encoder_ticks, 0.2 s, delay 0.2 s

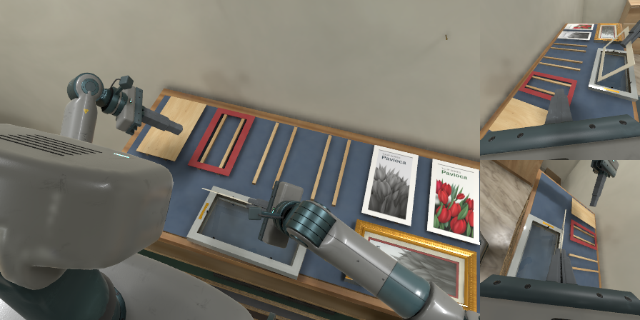R joints 36 36 -63 131 -149 66 -20, 509 -11 148, 45 56 -69, 85 -2 53, 1. L joints 26 18 10 92 -119 98 -57, 668 264 153, 34 -69 -64, -89 -45 0, 0. Torso joints 773. Base. Camera -16 -173 1004, 59 22 -78, 34 -94 -1
2460,2463,1331,3537,350,2801,1822,1,2344,2250,2167,3094,694,3167,1397,0,773,0,0,2048

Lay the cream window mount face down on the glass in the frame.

2434,2461,1323,3503,320,2763,1808,0,2344,2250,2167,3094,694,3167,1397,0,773,0,0,2048
